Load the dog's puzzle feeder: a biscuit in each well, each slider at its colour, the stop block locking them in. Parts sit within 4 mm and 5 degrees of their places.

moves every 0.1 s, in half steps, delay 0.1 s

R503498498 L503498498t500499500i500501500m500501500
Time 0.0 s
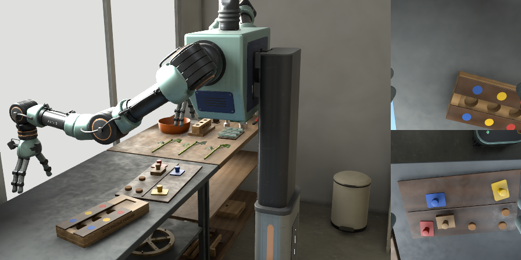C516 R487616712500600500462500407126t500425646i512574647m488574647e547507728 L363637600500600500538500592126t500575645i512426647m488426647e437583569

L514510503t500491500i500509500m500509500
L530530509t500488500i500512500m500512500
L548550519t500489500i500511500m500511500
L561564524t500492500i500511500m500511500
L571574528501498502500t500494500i500511500m500511500
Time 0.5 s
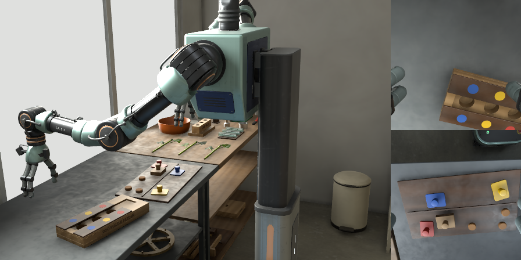C516 R487616712500600500462500407126t500425646i512574647m488574647e547507728 L372647604500600499539500592104t500561646i512440647m488440647e445591571

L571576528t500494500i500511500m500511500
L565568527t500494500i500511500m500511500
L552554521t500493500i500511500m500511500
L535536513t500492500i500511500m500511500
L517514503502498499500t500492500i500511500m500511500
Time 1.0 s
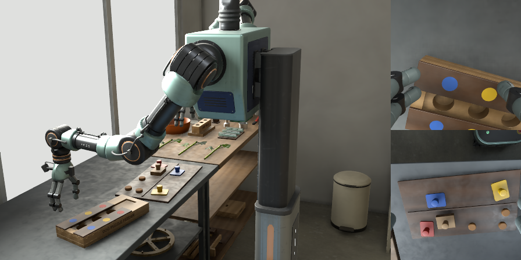C516 R488616712500600500462500407126t500425646i512574647m488574647e547507728 L386663610499600500538501593077t500551646i512458647m488458647e458601574

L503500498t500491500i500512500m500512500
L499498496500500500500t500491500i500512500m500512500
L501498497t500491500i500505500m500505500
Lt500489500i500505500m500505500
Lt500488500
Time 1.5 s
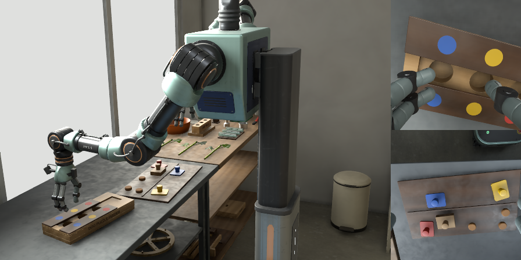C516 R487616712500600500462500407126t500425646i512574647m488574647e547507728 L387664610500600500537500593050t500537646i512470647m488470647e458601574

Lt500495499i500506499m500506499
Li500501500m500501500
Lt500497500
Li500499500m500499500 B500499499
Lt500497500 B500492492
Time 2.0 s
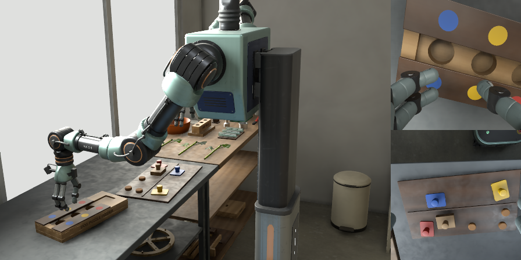C516 R488616712500600500462500407126t500425646i512574647m488574647e547507728 L387664611500600500537500593039t500530646i512473647m488473647e458601574

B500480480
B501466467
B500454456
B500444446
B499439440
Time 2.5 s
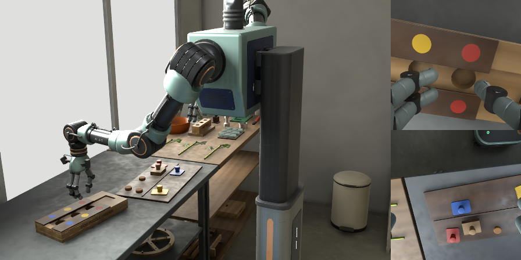C516 R510616734501600500450500413126t500425646i512574647m488574647e573508743 L397664647500600500549500587038t500528645i512473647m488473647e464601601

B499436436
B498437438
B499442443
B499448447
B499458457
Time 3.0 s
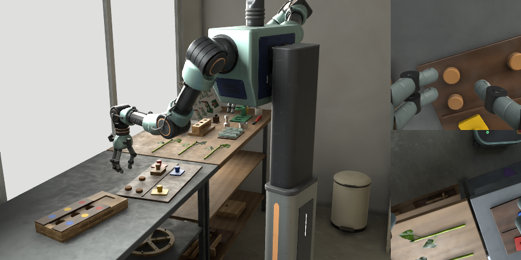C516 R558616766500600499433499426126t500425646i512574647m488574647e619507760 L428663706499600500567501574038t500528645i512473647m488473647e482601646

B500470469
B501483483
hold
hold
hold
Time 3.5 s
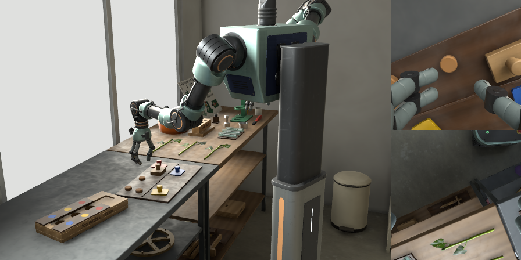C516 R572616772500600500428500430126t500425646i512574647m488574647e632506763 L438664720499600500571501570038t500528645i512473647m488473647e488601657

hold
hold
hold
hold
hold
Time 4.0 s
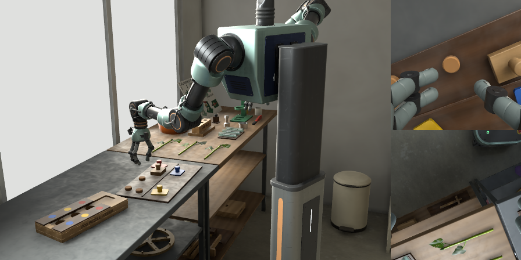C516 R571616772500600500428500430126t500425646i512574647m488574647e632507763 L438663720499600500571500570038t500528645i512473647m488473647e488601657

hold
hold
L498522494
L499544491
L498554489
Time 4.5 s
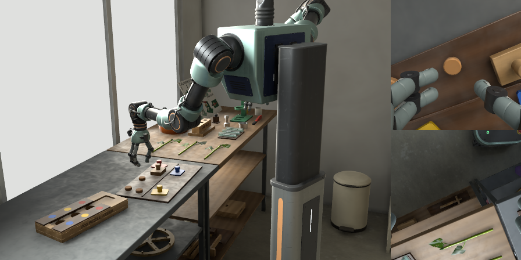C516 R571616772500600500428500430126t500425646i512574647m488574647e632507763 L437669719500600500571500570038t500528645i512473647m488473647e487601657

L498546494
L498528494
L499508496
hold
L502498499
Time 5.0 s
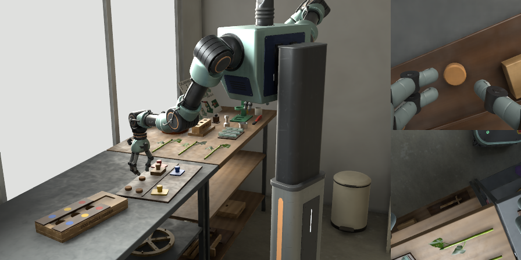C516 R571616772500600500428500430126t500425646i512574647m488574647e632507763 L437675718500600500571500570038t500528645i512473647m488473647e486600657

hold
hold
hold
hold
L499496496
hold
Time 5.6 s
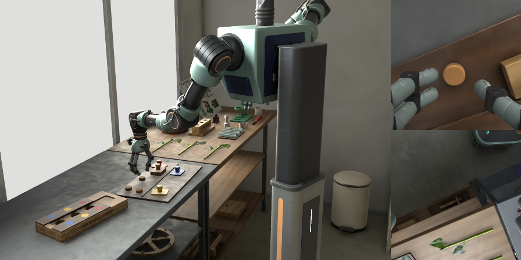C516 R571616772500600500428500430126t500425646i512574647m488574647e632507763 L437675718500600500571500570038t500528645i512473647m488473647e486600657

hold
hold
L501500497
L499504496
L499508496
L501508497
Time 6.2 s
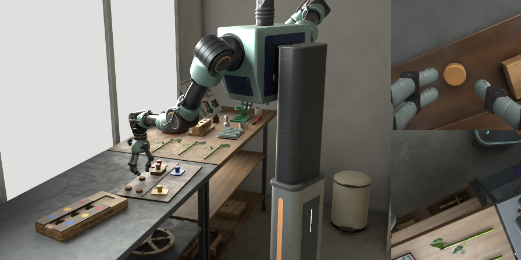C516 R571616772500600500428500430126t500425646i512574647m488574647e632507763 L437676718500600500571500570038t500528645i512473647m488473647e486600657

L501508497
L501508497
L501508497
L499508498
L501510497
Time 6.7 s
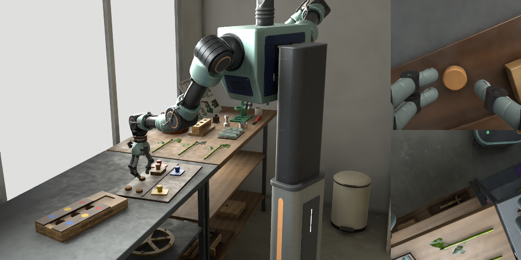C516 R571616772500600500428500430126t500425646i512574647m488574647e632507763 L437679718500600500571500570038t500528645i512473647m488473647e485599658

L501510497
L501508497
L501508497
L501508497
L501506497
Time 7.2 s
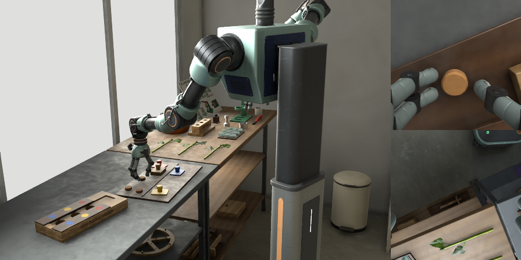C516 R571616772500600500428500430126t500425646i512574647m488574647e632507763 L437682718500600500571500570038t500528645i512473647m488473647e484598658

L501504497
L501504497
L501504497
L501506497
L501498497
